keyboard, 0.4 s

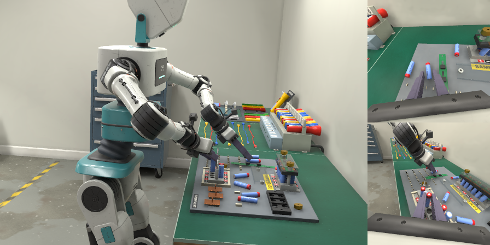R 135 461 1706, 50 50 71, 82 -2 -57, 17. L 305 509 1931, 69 71 14, 19 0 -98, 29. Base. Camera 554, 1 19 98, 100 -5 0

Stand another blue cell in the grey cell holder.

R> f16 x17 L> f13
